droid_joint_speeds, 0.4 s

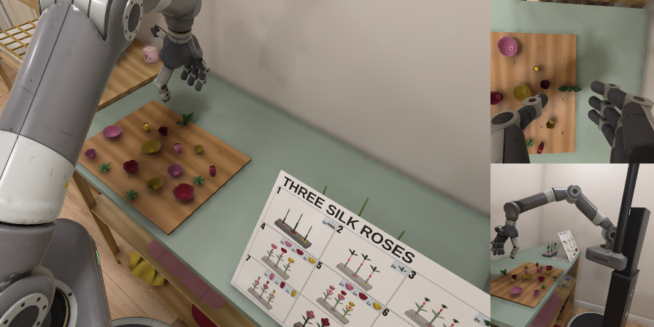R joints -40 46 19 73 -24 64 14, 473 573 160, -3 20 -98, 91 40 5, 75, tips 0 -57 176, 30 41 178, 0 41 178, -30 43 178. Torso joints 766. Camera 268 -271 764, 31 60 -74, 91 -42 3

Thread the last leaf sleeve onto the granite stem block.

[0.00, 0.03, 0.00, 0.01, 0.01, -0.06, 0.02, 0.69, 0.000, 0.033, 0.000, 0.000, -0.018, 0.000, 0.000, -0.018, 0.000, 0.000, -0.020, 0.000, 0.000]
